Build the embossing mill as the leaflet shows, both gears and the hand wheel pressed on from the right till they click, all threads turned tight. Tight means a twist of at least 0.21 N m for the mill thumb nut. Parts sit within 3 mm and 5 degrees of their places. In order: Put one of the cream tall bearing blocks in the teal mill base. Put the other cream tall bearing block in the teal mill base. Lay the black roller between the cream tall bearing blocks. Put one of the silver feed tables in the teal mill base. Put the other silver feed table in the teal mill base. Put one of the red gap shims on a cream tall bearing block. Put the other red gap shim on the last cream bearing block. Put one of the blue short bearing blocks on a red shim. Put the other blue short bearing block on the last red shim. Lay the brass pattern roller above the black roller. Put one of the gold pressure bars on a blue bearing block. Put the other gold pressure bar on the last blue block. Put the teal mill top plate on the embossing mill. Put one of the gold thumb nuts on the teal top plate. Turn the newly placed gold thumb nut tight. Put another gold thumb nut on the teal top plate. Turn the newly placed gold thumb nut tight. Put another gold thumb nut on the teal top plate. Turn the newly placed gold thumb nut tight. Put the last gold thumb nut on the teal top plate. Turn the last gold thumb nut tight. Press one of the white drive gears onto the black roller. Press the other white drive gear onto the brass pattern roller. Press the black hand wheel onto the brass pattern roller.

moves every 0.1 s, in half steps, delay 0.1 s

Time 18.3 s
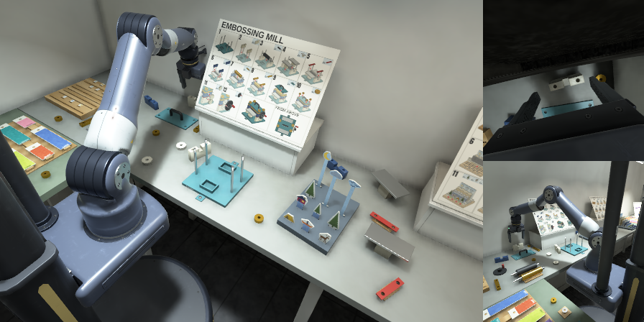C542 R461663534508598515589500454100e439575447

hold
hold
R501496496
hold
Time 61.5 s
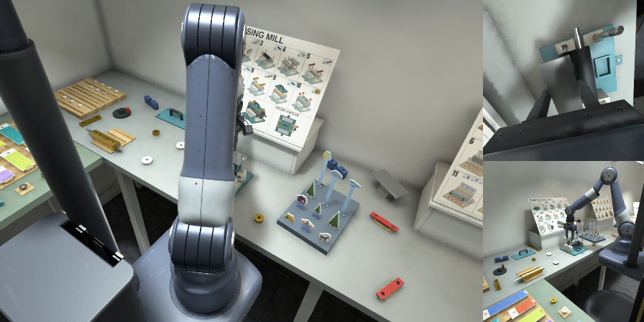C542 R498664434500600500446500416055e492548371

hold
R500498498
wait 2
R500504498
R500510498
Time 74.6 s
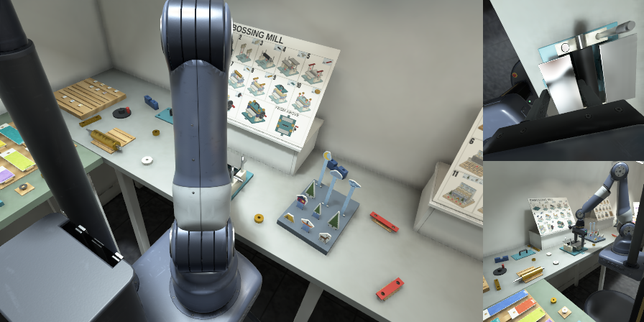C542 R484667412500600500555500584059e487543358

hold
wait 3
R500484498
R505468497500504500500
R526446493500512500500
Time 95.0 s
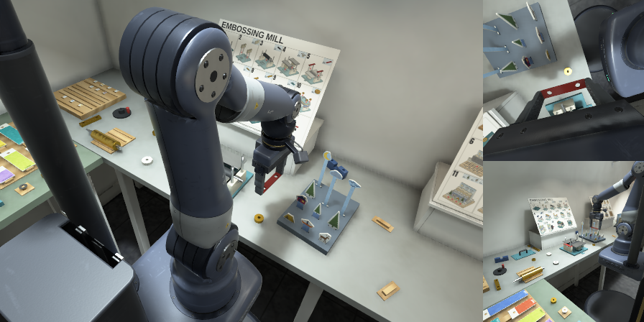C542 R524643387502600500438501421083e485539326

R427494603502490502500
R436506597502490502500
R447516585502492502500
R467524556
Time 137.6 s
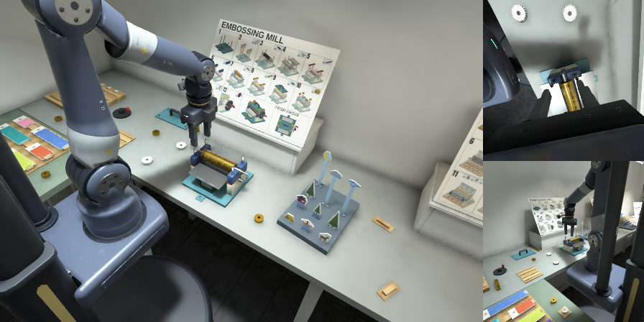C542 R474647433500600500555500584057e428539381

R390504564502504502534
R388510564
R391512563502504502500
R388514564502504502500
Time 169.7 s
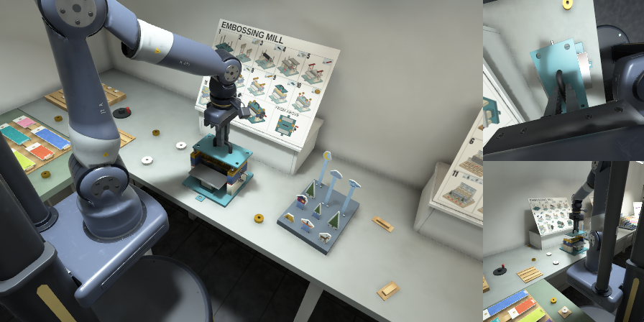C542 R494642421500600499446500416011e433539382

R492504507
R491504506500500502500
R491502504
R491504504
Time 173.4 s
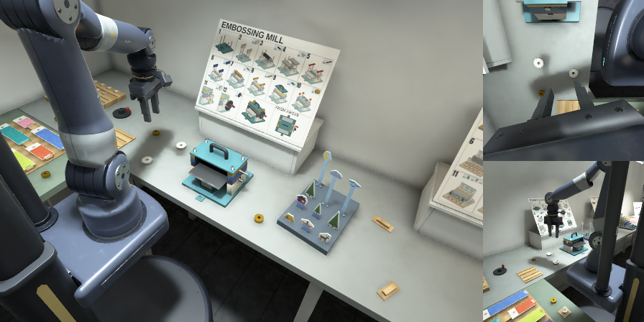C542 R434640449501600499473499404042e423539377

R384524555502476502500
R386524555502476502500
R386524555502476502500
R386526555500478502500
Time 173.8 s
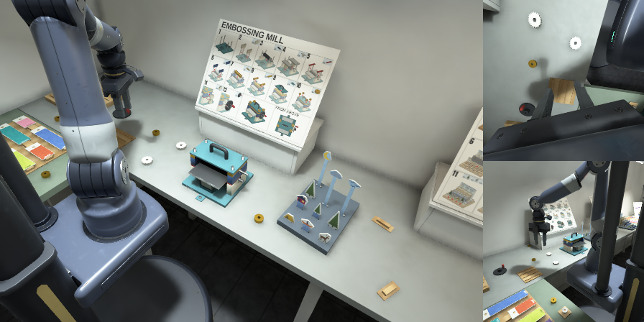C542 R409644461501600500491500400042e420540391

R384526555500478502500
R384528555502476502500
R386530553502478502500
R388530554502480502500
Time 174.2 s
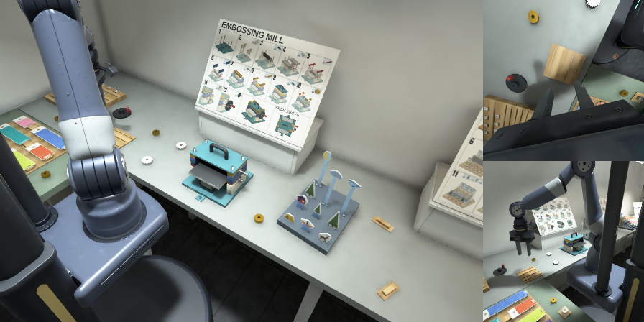C542 R384650473501600499508499400042e410545407

R388530554502480502500
R386534553502480502500
R388536554500480502500
R388540554500482502500
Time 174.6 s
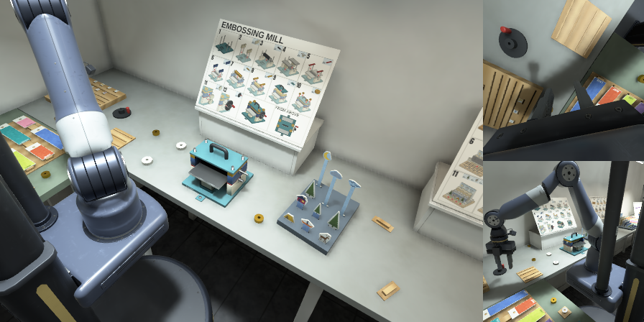C542 R359657485501600500523500403042e396555421

R393544553502484502500
R404548547502488502500
R420550540502490502500
R447544526502494500500
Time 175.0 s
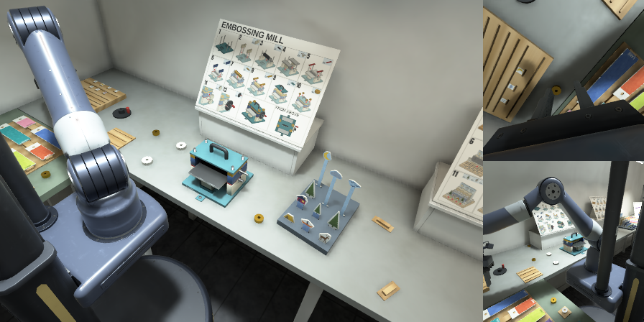C542 R336666496500600499534499406042e381572433

R475534513502496500500
R493518505
R500506500
hold
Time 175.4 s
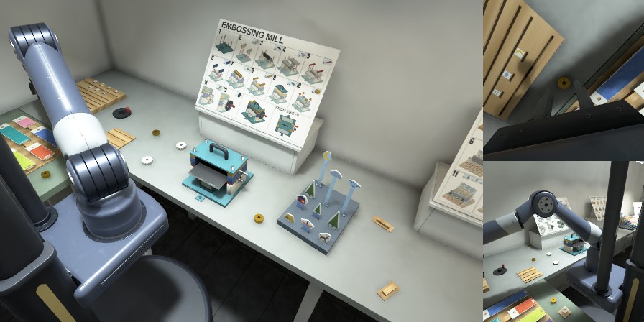C542 R328673499500600500538500407042e376582437

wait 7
R502498498
hold
hold
hold
R502506498500496500500
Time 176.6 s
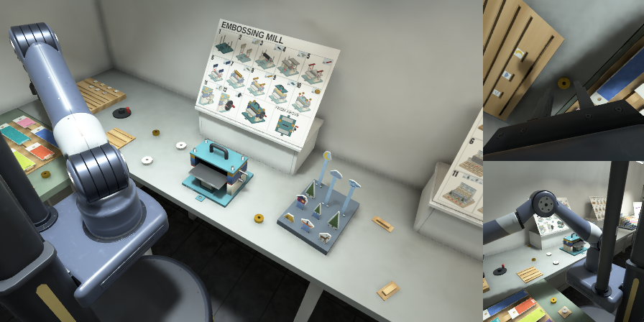C542 R328673499500600500538500407042e376581437

R502516498500490500500
R502528498500484500500
R503534497500482500500
R503532497
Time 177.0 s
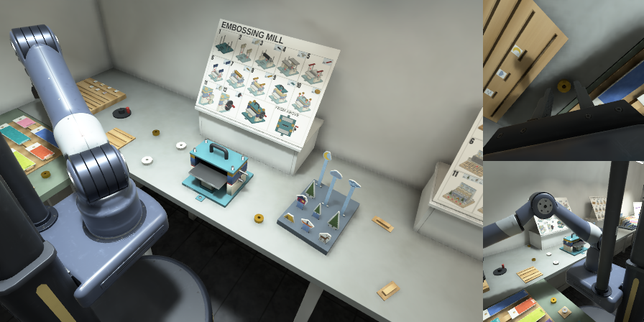C542 R329678499500600500546500411042e376583438

R500520498
R500508498
hold
hold
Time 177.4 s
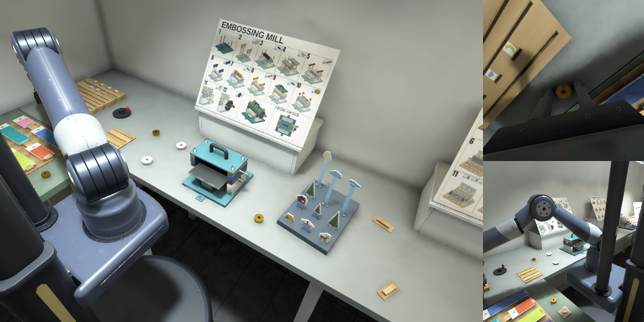C542 R329682499500600500548500412042e375585438

R500498500500500500473
hold
hold
hold
hold
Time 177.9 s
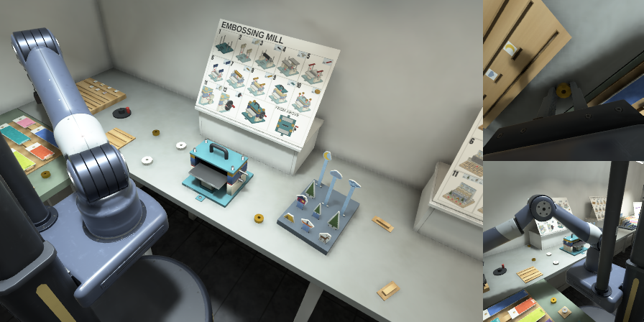C542 R328682499500600500548500412027e375585439

hold
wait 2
R504484499500498500500
R509466496500496500500
R532444486500488500500
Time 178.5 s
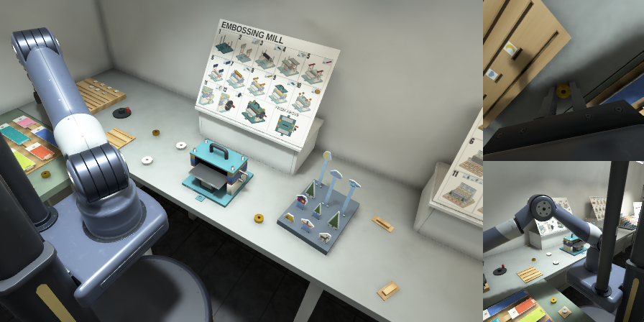C542 R329681499500600500549500413027e375584438

R556432475500480500500
R583432465500474500500
R603442457500468500500
R614450453498462500500
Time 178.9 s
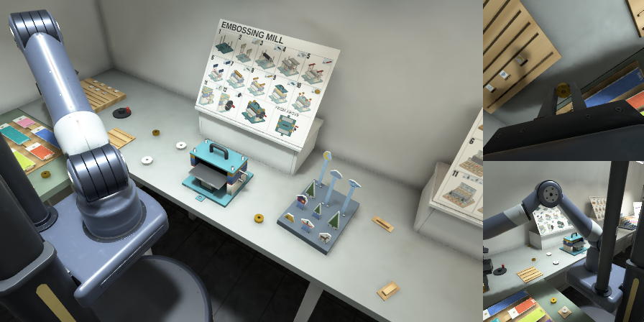C542 R340668495500600500560500420027e383570432

R619458452498458500500
R617464451500456498500
R619466450500452498500
R621470450498450498500
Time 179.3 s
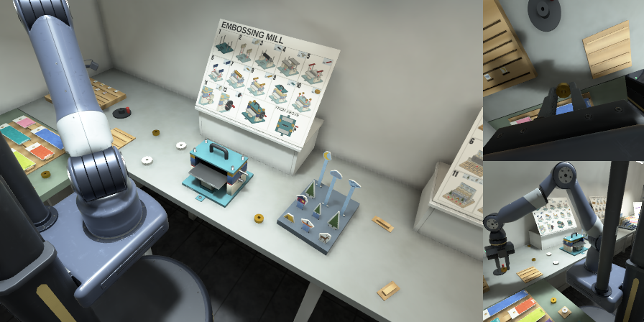C542 R365659485500600500582500442027e399554421

R623472453498448500500
R619474452500448500500
R621474450500446498500
R621476452500446498500
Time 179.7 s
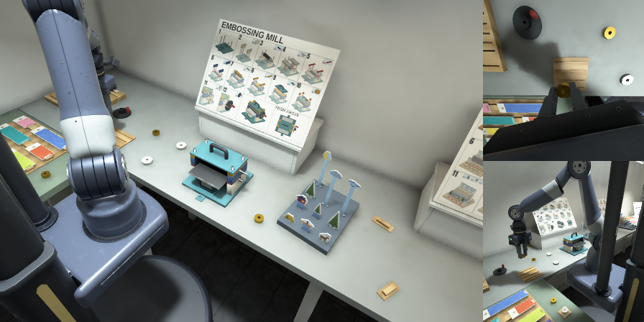C542 R391652474499600500597501478027e413545407

R621476452498446498500
R621478452498448498500
R623480451500448498500
R623480451500448498500
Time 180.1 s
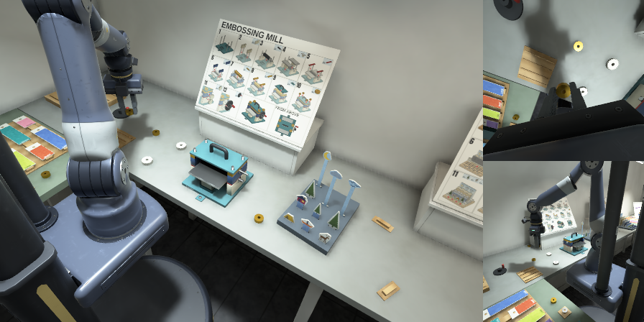C542 R417647464500600500598500518027e422540394

R623482451500450498500
R623484451498454498500
R623486451498456498500
R623490453500458498500
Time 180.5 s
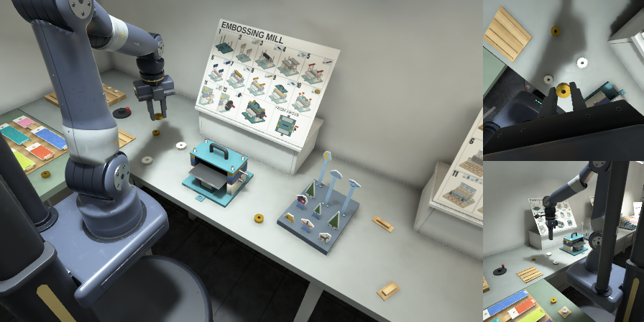C542 R444644453499600500585501552027e425539384

R623496453500462498500
R615506457498470498500
R598514464498476498500
R565520475498484498500
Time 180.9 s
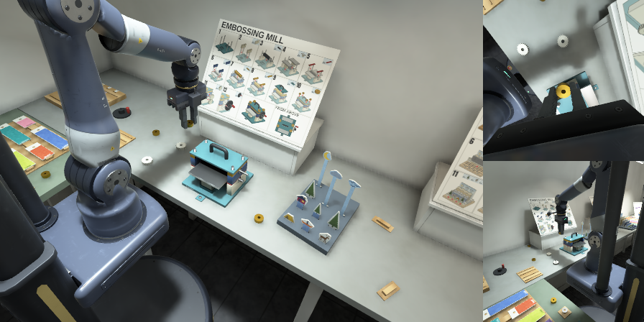C542 R470643443499600500567501574027e429539384

R535524487498490498500
R515516497
hold
hold
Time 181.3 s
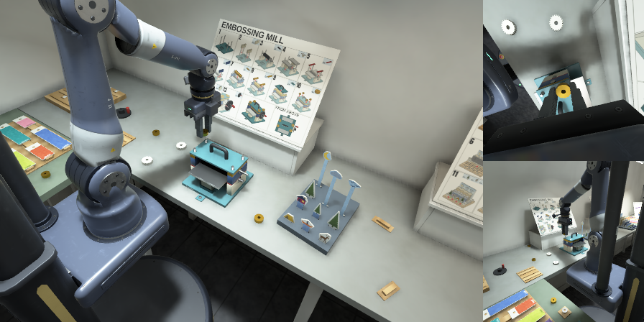C542 R479648439500600499561501579027e433540387

hold
hold
hold
R500500498
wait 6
R503504497502500500500
R505508495502498500500
R507508495
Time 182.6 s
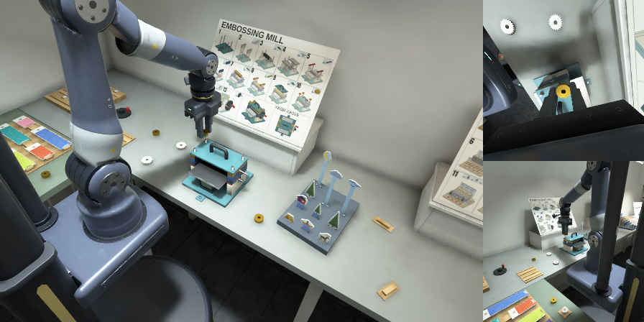C542 R479648439500600500561500579027e433540387

R505506495
R503508497502500498500
R500514498
R500516498500500500500
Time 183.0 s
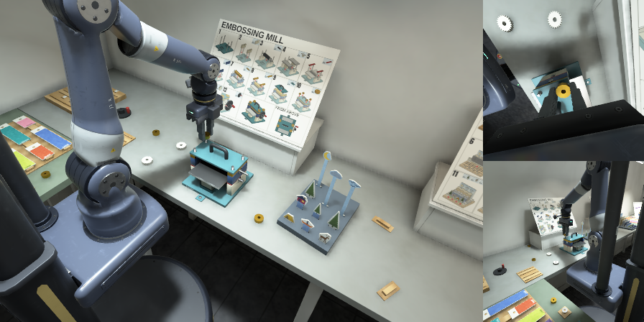C542 R480650438500600501560499580027e434540388

R500514500
R500508500
hold
hold
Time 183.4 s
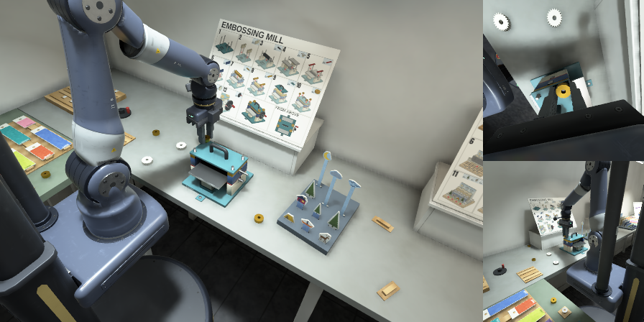C542 R480653438500600501560499580027e435540389

R500500500500524500500
R500500500500552500500
R500500500502580500500
R500500500500598500500
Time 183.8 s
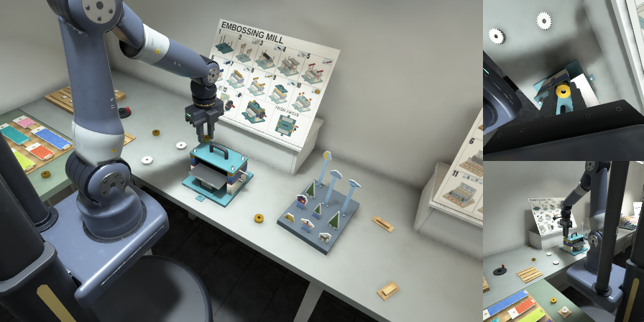C542 R480653438500600501579499561027e435540389

R500500500500606500500
R500500500500608500500
R500500500502606500500
R500500500502608500500
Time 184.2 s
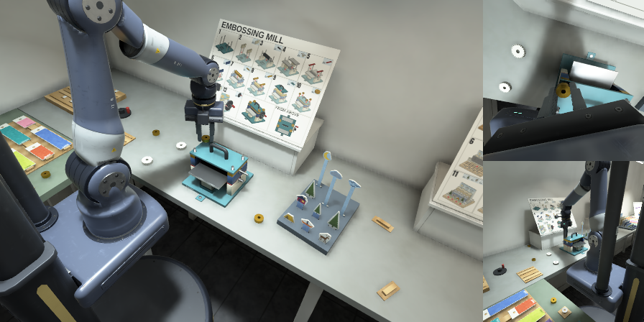C542 R480653438501600500599499486027e435540389

R500500498500608500500
R500500498500608500500
R500500498500608502500
R500500498500606502500
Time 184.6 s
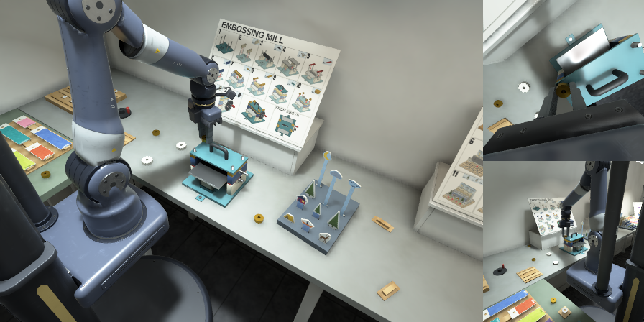C542 R480653438501600500558499418027e435540389

R500500498500608500500
R500500498500608500500
R500500498502608500500
R500500498500608500500
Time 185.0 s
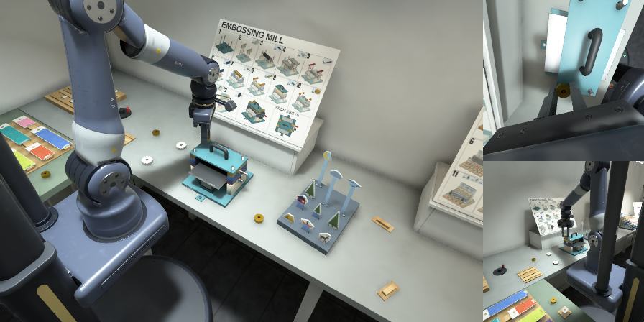C542 R480653438500600499480499402027e436540389

R500500498500608500500
R500500498500608500500
R500500498500606500500
R500500498500606500500
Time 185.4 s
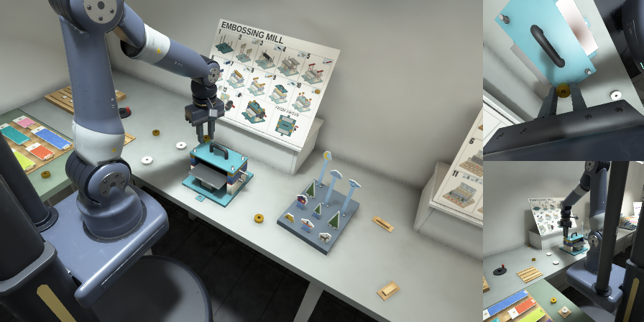C542 R480653438500600500415500448027e436540389

R500500498500608500500
R500500498500604500500
R500500498500586500500
R500500498500564500500
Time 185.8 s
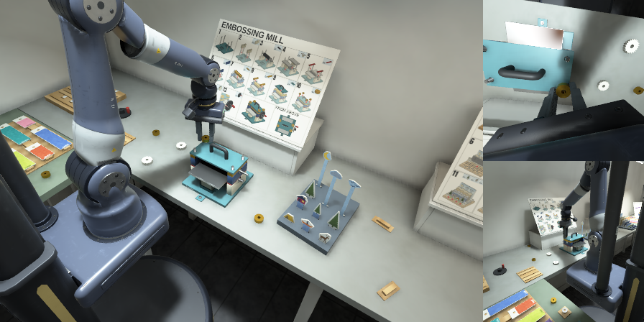C542 R480653438500600500403500524027e436540389

R500500498500536500500
hold
hold
R500500500500498500510
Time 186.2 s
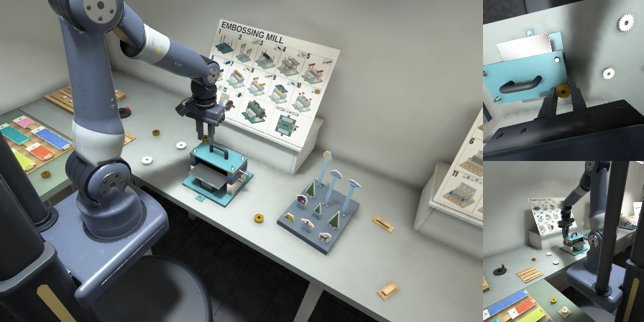C542 R480653438500600500411500545027e436540389

R500500500500498502509
R500498500500496502500
R500498498500490500500
R500500498502468498500
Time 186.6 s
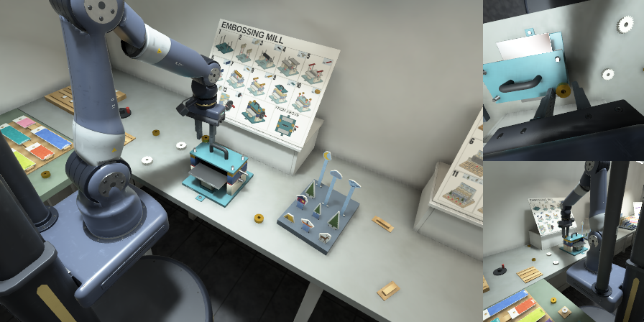C542 R480653438499600500409499543036e436541390

R500500500502444500500
R500498500500416500500
R500500500500396500500
R500500498500386500500
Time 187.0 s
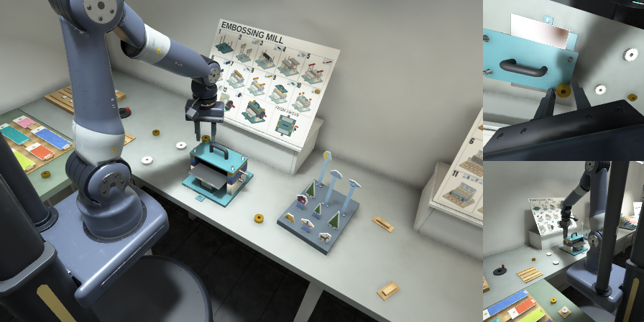C542 R480653438499600500400499493036e436540389

R500500498500386498500
R500500498500384498500
R500500500500386500500
R500498500500386500500
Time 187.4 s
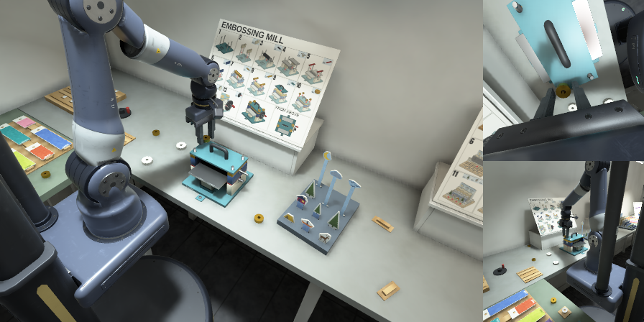C542 R480653438500600500441500420036e436540389

R500498500500384500500
R500500498500384500500
R502500498500386500500
R500500500500386500500
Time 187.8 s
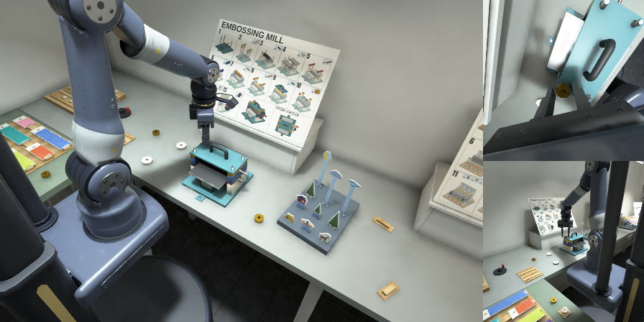C542 R480653438500600500524500403036e436540389

R500500500500386500500
R500500500500384500500
R500498498500384498500
R500498498500384498500
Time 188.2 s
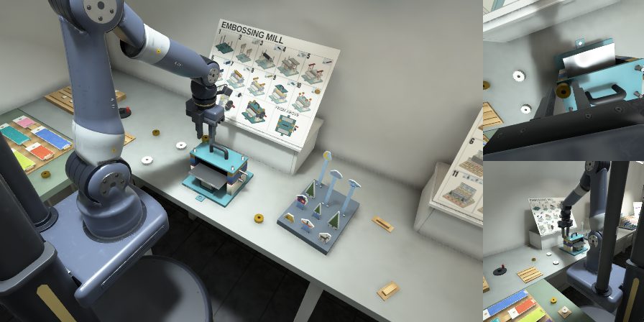C542 R480653438500600500590500456036e436540389

R500500500500384500500
R500500500500386500500
R500500498500384500500
R500498498500384498500
